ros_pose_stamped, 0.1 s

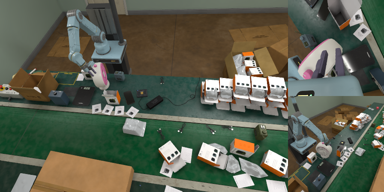R 579 116 277, 11 45 -88, 94 -32 -5, 22. Base. Camera 1475 793 1312, -56 -17 -81, -15 98 -10
pose: {position: {x: 0.5790, y: 0.1161, z: 0.2773}, orientation: {x: -0.793, y: -0.559, z: -0.182, w: 0.158}}
gripper: {position: 0.0219}
base: {forward: 0.0000, left: 0.0000, turn_left: 0.000}

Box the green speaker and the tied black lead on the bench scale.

pose: {position: {x: 0.5962, y: 0.1603, z: 0.2542}, orientation: {x: -0.753, y: -0.611, z: -0.180, w: 0.165}}
